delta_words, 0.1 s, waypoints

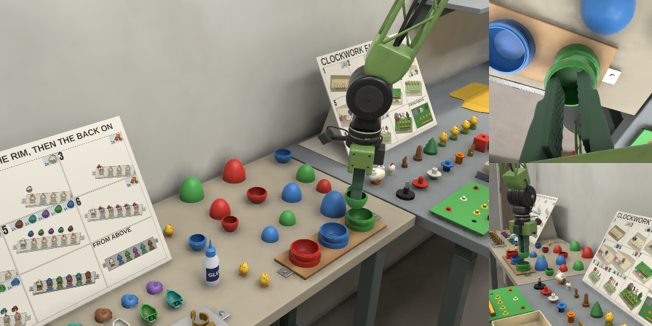R 245 625 1032, -1 100 0, 23 0 97, 15. Base. Camera 699, 1 47 88, 100 -1 0

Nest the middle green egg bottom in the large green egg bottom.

R right 9 tipaway 0 open 2 B500500500
